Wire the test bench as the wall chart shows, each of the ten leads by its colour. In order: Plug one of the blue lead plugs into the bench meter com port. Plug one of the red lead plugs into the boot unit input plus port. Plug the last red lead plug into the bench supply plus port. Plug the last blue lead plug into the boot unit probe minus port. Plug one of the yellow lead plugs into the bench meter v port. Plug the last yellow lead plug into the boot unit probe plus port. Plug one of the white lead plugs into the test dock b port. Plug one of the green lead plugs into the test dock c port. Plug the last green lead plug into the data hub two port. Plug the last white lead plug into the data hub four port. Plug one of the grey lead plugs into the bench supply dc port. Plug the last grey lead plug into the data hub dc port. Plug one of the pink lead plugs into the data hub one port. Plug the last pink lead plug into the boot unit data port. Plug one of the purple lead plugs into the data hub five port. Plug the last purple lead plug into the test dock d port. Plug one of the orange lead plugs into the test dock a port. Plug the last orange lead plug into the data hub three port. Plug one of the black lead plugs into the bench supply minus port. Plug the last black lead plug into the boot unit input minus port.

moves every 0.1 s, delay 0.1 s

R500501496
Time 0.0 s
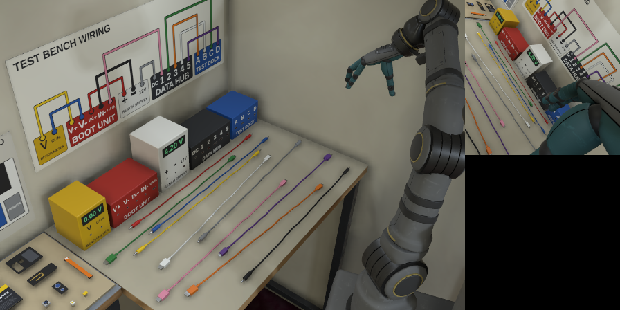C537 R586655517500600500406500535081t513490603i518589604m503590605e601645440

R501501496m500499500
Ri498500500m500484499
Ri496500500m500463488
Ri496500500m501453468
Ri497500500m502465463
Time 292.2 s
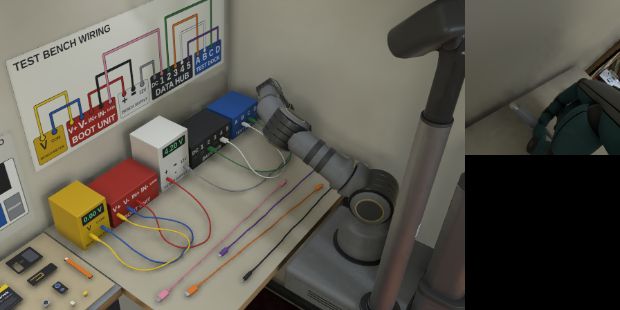C537 R561746591501598520595506468000t515533590i516544591m505537554e538681512

R524476424498483502500
R506473422497478503500
R488471424497475503500
R470468428496473503500
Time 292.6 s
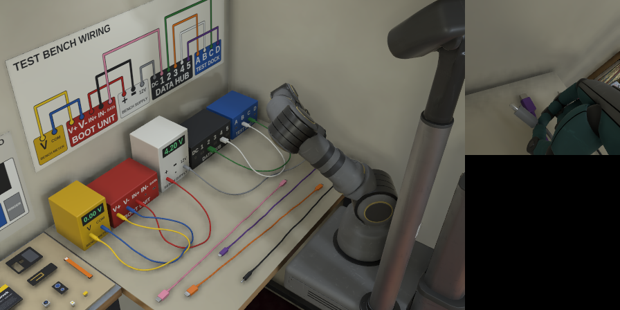C537 R567736568494598519599509487000t515534590i516544591m505538553e544662482

R460468432496472503500
R452472437495470503500
R446478444495468503500
R437492463495468502500
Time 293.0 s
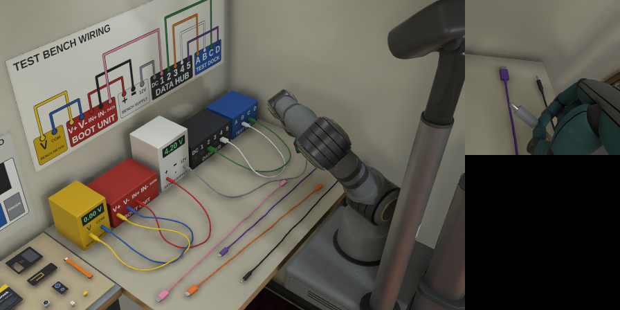C537 R555727547486598513598512516000t515534590i516544591m505538553e557657459

R428504484495468502500
R420515502495469502500t504520486i505481486
R415521512494469502500t503518488i504483488
R413523516495470503500t502515490i503486490m500500501
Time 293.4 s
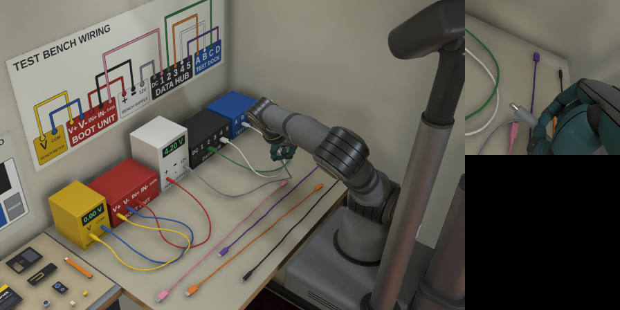C537 R537727540482598504589514543000t515534590i516544591m505538553e559657458

R414523517495470503500t502513492i503488492m500500502
R422521516495473503500t502510494i502490494
R435518514496477502500t501508496i501493496m500499503
R456513510t501505497i501496498m500499503
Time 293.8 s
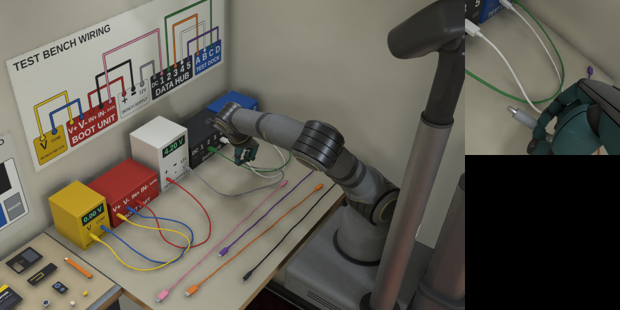C537 R509735544482598492569519569000t514533591i516544591m505537554e546662470

R476507506499491501500
R490503503m500500503
R497501501500498501500t502506497i501495498m500500502
Rt502507496i501494497
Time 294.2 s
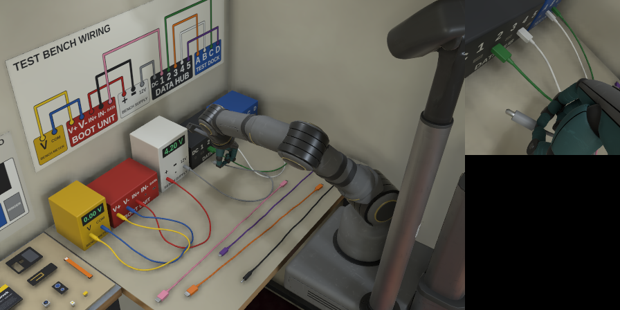C537 R501737546482598488562520576000t514532591i516544592m505536558e543664472

Rt502508496
R499500502500501501500i501493496
R494503506501505502500t502509495i501492495
R486508511502509503500
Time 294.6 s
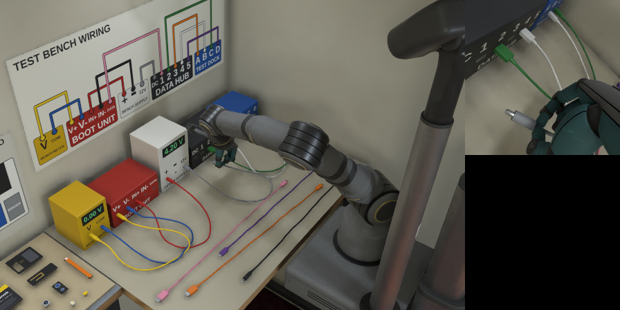C537 R501738546482598488561521576000t514532591i517544592m505536559e544664472

R478513517503513503500t502510494m500500499
R472515521504515504500t502511494i502491494
R474513520503512503500
R480509516502508502500
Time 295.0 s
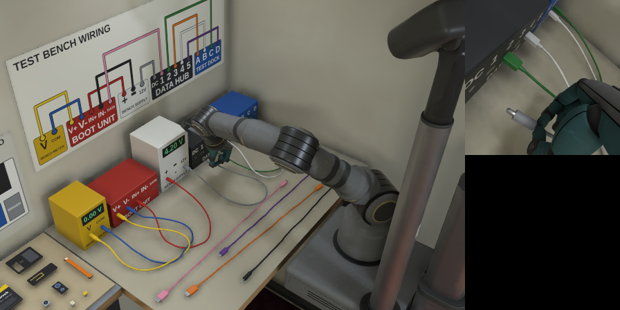C537 R494741551477597494570521568000t514533591i516544592m506536558e536672477

R486505511t503512493i502489493m500500499
R491502508
R493501506t503513492i502488492
R495500505500500501500
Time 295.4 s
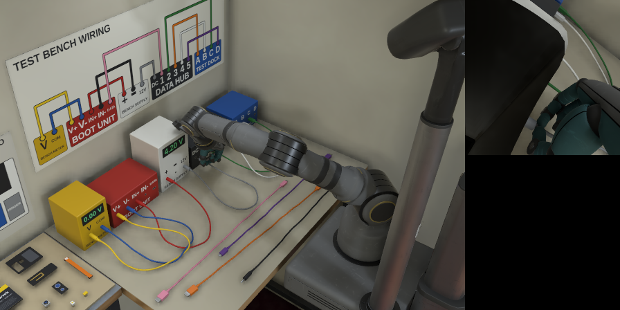C537 R489743554476597496573520565000t514533591i516544592m506536557e534675480

R496499504t503515491i502487491
R496499504
R496499504
R496500504t504516490i503486490m500501499
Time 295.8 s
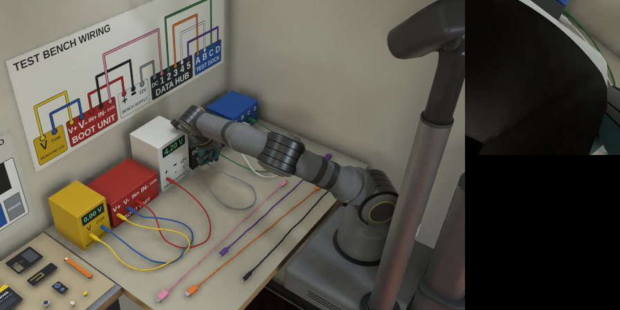C537 R488743555476597496573521565000t513533591i516544592m506536557e533676481

Rt504517489i503485489
hold
R498500503
Rt505518488i504484488m500500499
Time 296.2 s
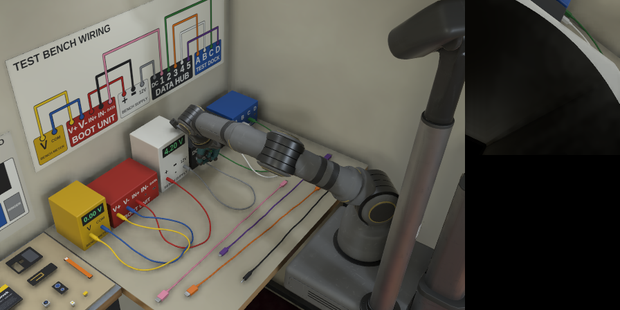C537 R487743556475597496573521565000t513533591i516544592m506537556e533676482

hold
Rt505519487i504483487
hold
R497499502500504500500t505520486i504482486m500500499
R495499502500507500500
R493499502500507500500t506521485i505481485
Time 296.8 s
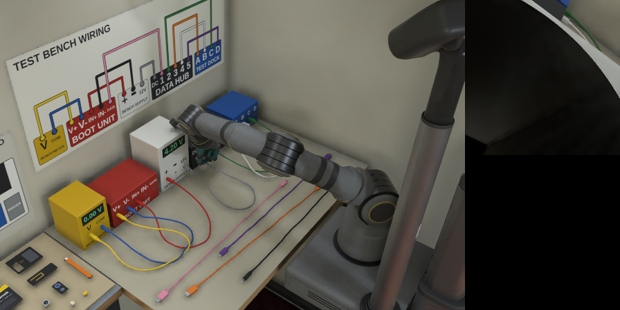C537 R487743556475597497574521563000t512533591i516544592m506537555e533677482

R493499504t505519486i504482486
R492500504t505517489i503484489
R492500505t505514491i503487491
R493500505t504511493i502489493m500500501
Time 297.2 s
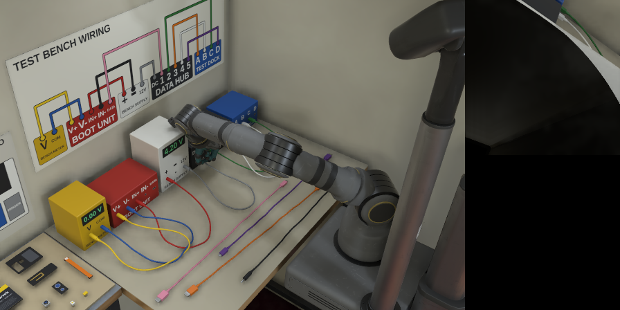C537 R485743556475597498578521559000t512534591i516545592m506537554e532679484

Rt504508495i502492495m500500502
R498500503500498500500t503506496i501493496m500499503
R501500502500496500500
R504500501500494500500t504508496i502491496
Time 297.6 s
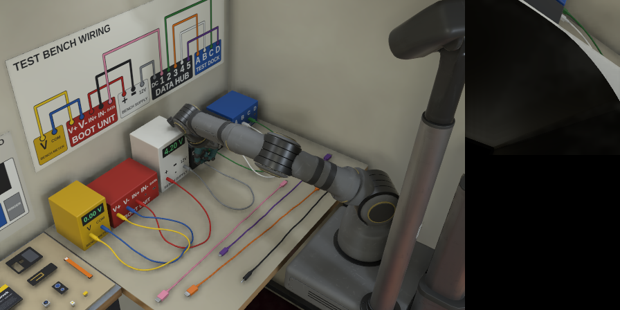C537 R485743556475597498577521560000t512533591i516545592m506536557e532679484

R506500500500494500500
R505499499500495500500t504509495i502490495
Rt502510494i500490494
Rt502511493i501490493
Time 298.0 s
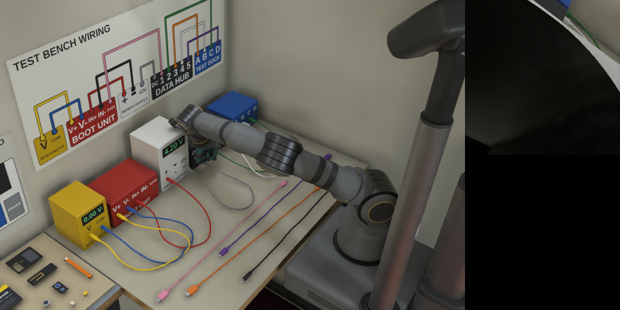C537 R486743556475597497574521564000t514532592i516544592m506536557e533677483

hold
Rt502513492i502489492
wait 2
Rt502509494i501493494m500500501
Rt501502497i500501498m500500503
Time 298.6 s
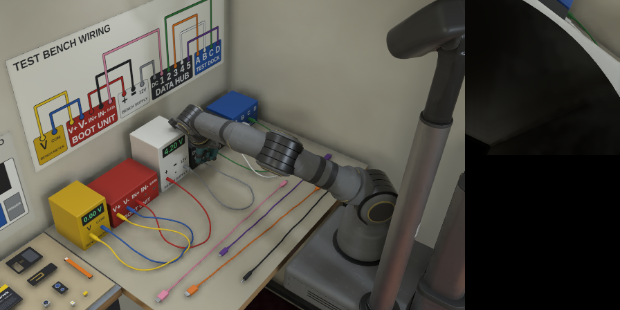C537 R486743556476597496573521565000t514532591i516544592m506536557e533677483

Rt500496499i498506499m500500505
Rt500495500i496506500
Rt500495500i497506501
R501500501i499503500
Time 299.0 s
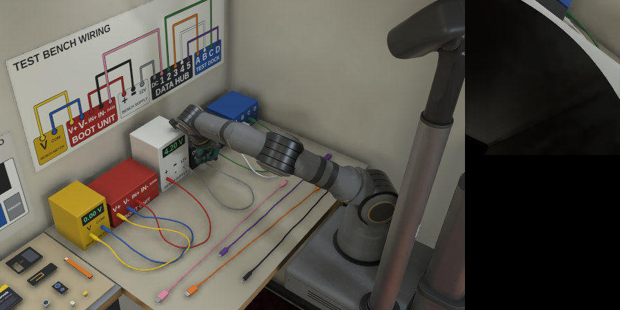C537 R487743556476597496573521565000t514530590i516549591m506536562e533677482

Rt500499500i500501500
hold
R501498501i500499500
R501495500
R503487498
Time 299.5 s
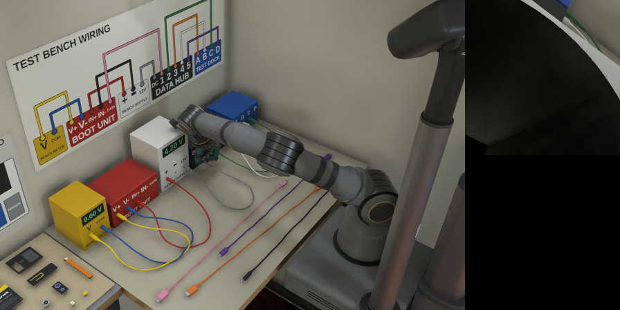C537 R487743556476597496573521565004t515527590i515551591m506536562e533676482

R505479493500498500500
R504474479500491500500
R500473462500482499500e520474468
R495476444500471498500e528470459
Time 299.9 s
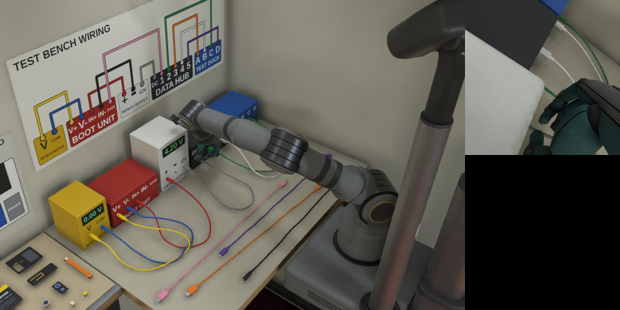C537 R488736551476597495569521570004t515527590i515551591m506536562e537671478

R491479431500464497500e535469456
R489483423500459497500e540469459
R488487420500457497500
R488491419500457497500
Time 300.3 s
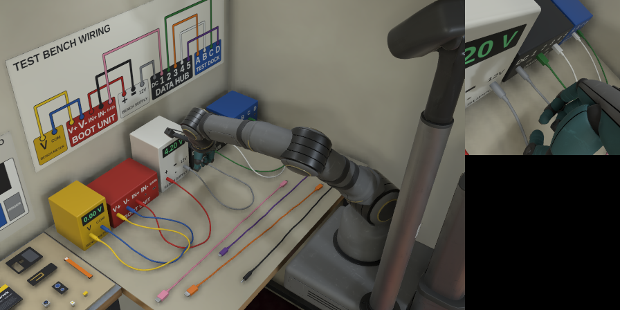C537 R485730529482597487537519591004t515527590i515551591m506536562e548662465

R488495419501457497500
R487498418501456498500
R487501418501456498500
R487504418501456498500
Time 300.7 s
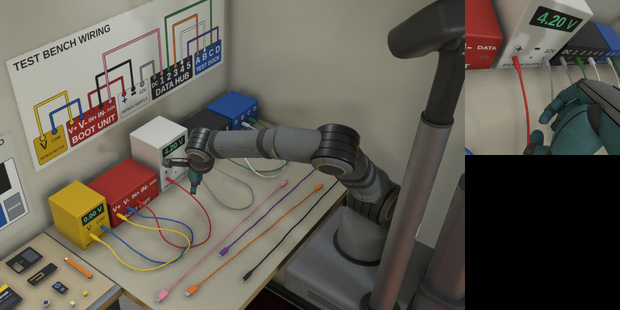C537 R482729507490598483498517599004t515527590i515551591m506536562e557657460

R488507418501457498500
R487510418501457499500
R488513417502457499500
R487516417502456500500
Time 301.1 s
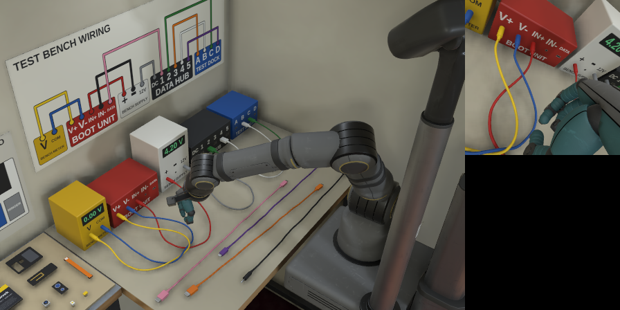C537 R478732478502599483450516585004t515527590i515551591m506536562e565653457

R488519419502457500500
R489519428501462500500
R492517441501469500500
R494511461500479500500
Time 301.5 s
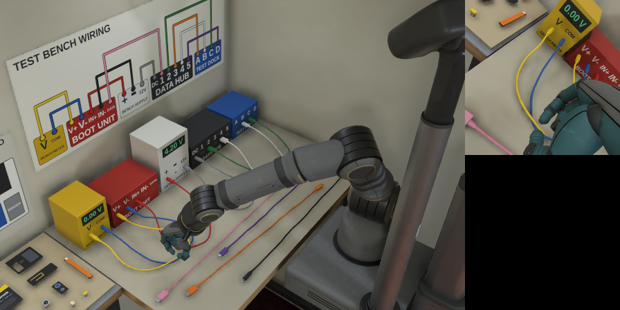C537 R475738455508599488420514558004t515527590i515551591m506536562e565655454

hold
hold
R500500499
hold
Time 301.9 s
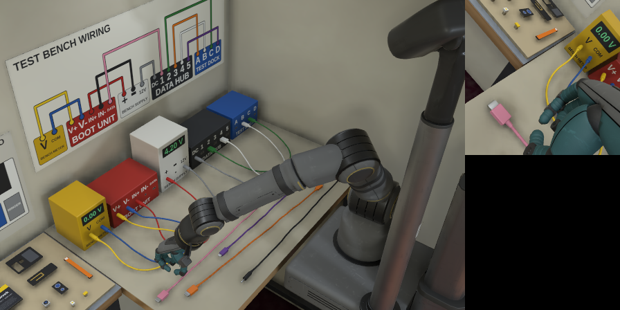C537 R474739450510599489414514549004t515527590i515551591m506536562e564656454

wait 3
R500499502
hold
hold
R498506500t500499500i500502500
R495513497
R493523494
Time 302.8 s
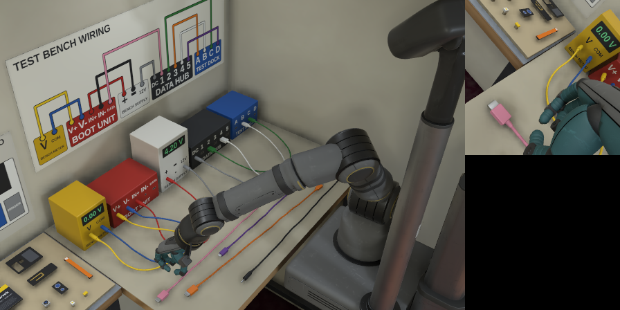C537 R474740450510599489414514549005t515527590i515552591m506536562e563656453

R491528492
R493529493
R496525496
R498519498
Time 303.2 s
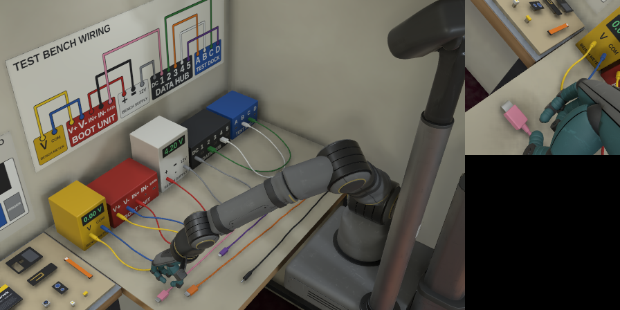C537 R472748448510599489414514550006t514526590i515553591m506536562e560660451

R500514500
hold
R500504501
hold
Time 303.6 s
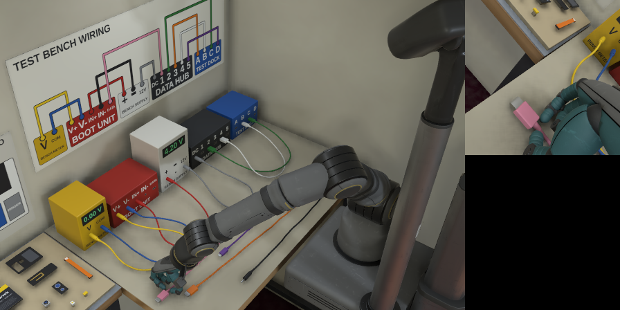C537 R471752447509599489414514549005t514526590i515552591m506536562e558662449

hold
Rt500503500i500499501
Rt500505500i500497501
R501502501t500505500
Ri500496501
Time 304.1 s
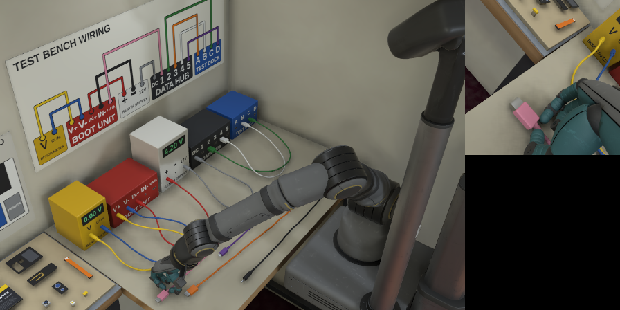C537 R471752447509599488414514550000t514530590i515550591m506536562e558662449

Rt500503500i500496501
Ri500496501
Rt500498500i500498501
Rt501508495i501493496m500500499
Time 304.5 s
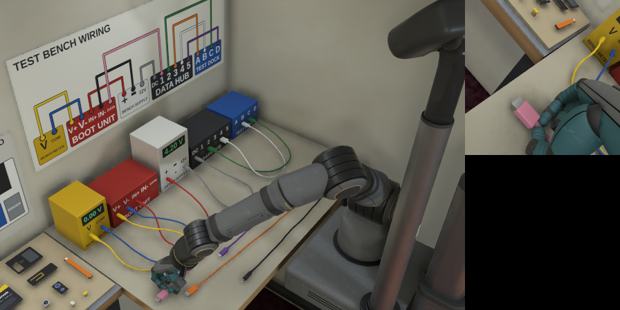C537 R471752447509599488414514550000t514531591i516546591m506536562e558662449

Rt503517489i504485490m500500497
Rt504523483i505481485
Rm500500497
Rm500500497
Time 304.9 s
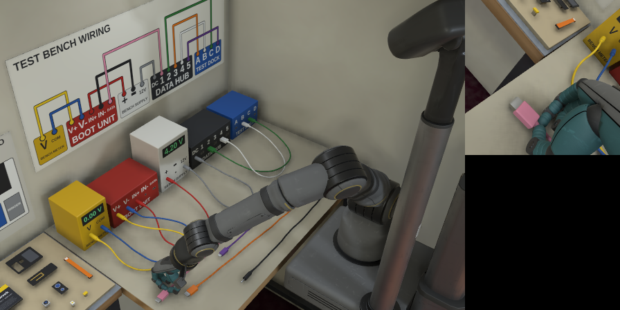C537 R471752447509599488414514549000t515533590i516545590m506536559e558662449

hold
R501502501t504522484m500500497
R501501501i505480485
R501497501
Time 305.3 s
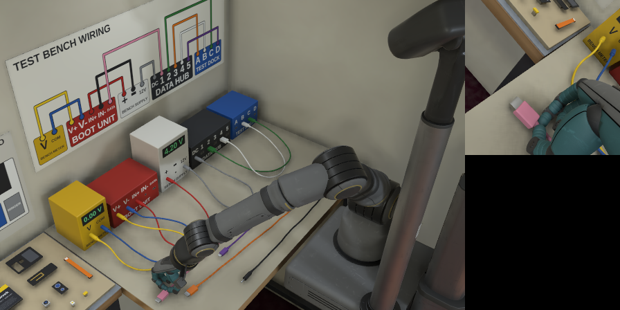C537 R471752447509599489414514549000t515533590i516545591m506537556e558662449

R501490501t504522483m500500498
R504478505499503498500
R508465511498506497500e514485509
R517452523496513495500t504523482i505479483m500501498
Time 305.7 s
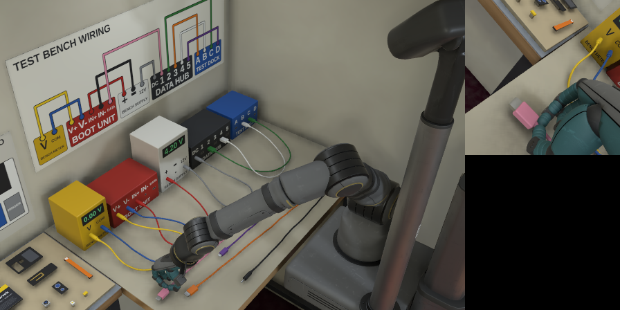C537 R472749447510599488415515550000t515533590i516545591m506537554e559661450

R525443534494519493500
R532438545492525491500
R536437552491529491500
R538441558491532491500
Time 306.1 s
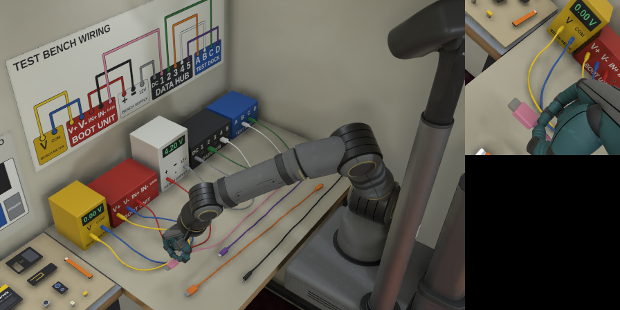C537 R479732457513597480427523565000t515534591i516545591m506538553e566654456

R538445562491533492500
R538453569492535494500
R537461574494537496500
R536472579496539497500
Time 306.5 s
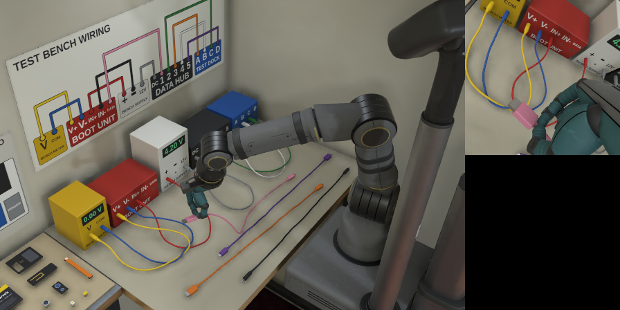C537 R491714478509593465459536584000t515534590i516545592m506538553e577645473

R533482582498540498500
R530494585501540499500
R527504586503539500500
R523516584506538500500e487503488
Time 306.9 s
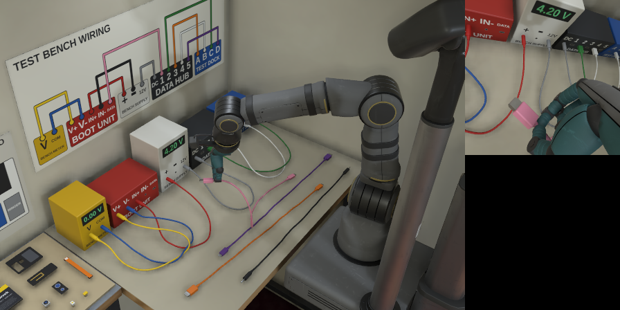C537 R499710499497593462492538592000t515534590i516545592m506538552e582643483

R519525582508536499500e467508468
R514533580511534498500e447516459
R510539578512533497500
R507546576513531495500
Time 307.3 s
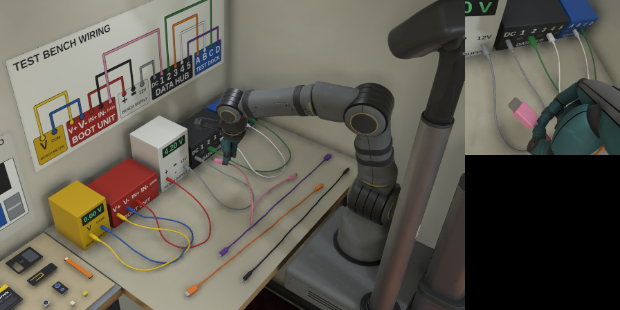C537 R504717524485595473527530591000t515534590i516545592m506538552e575644477

R505551572512529494500
R504549564511525494500
R503543553509520495500
R502530536506513496500
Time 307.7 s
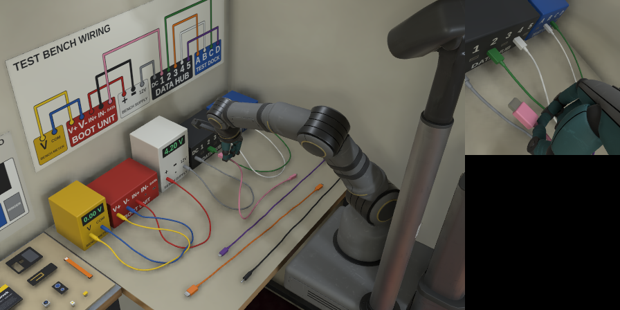C537 R505732545485598489555517582000t515534590i516545592m506538552e553655473

R501517520504507498500
hold
hold
hold
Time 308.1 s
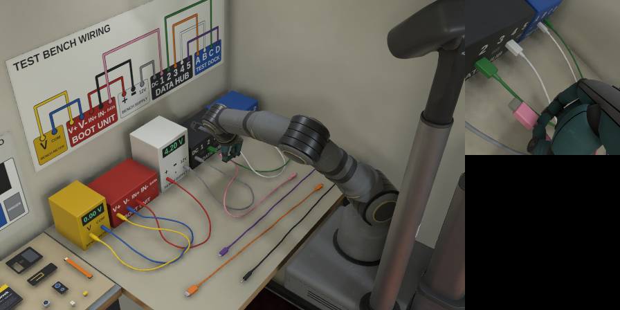C537 R505737552487599495562512577000t515534590i516545592m506538552e544662476

hold
hold
hold
R500500500
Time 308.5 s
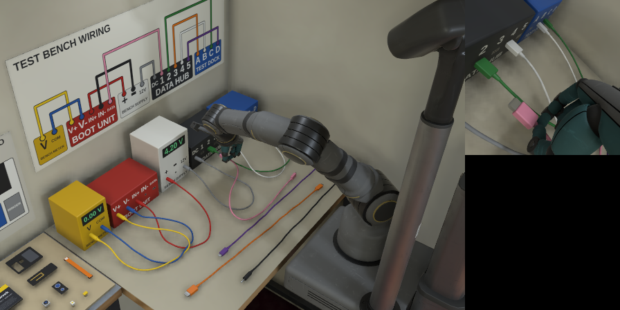C537 R505737552487599495562512577000t515534590i516545592m506538552e544662475

hold
hold
hold
hold
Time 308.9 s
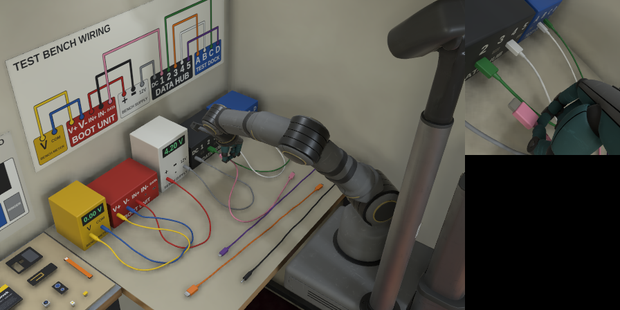C537 R505738552487599495562512577000t515534590i516545592m506538552e544662475

hold
R494505505502500503500
R487512509505500507500
R478519516508499511500
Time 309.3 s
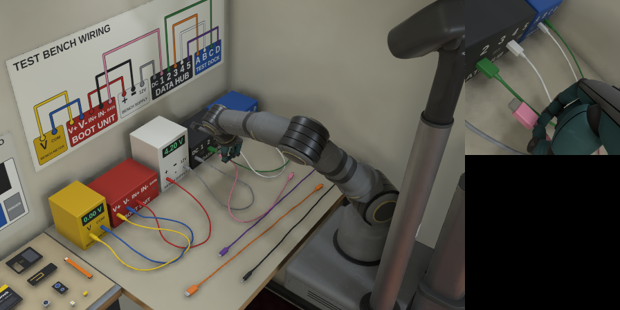C537 R504738553486599496562512577000t515534590i516545592m506538552e544663475

R473522519509499512500
R474518519508499510500
R479513516
R485506512
